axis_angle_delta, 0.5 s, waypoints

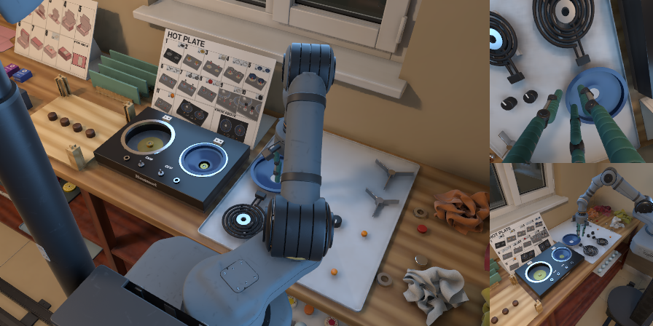R 579 118 71, 3 5 -100, -35 94 4, 39. Base. Camera -227 -198 982, 62 35 -70, 50 -87 1

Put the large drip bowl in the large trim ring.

position: 0.2 0.1 -2.4; rotation: -0.47 -0.51 -0.72 0.8
base: 0.0 0.0 0.0
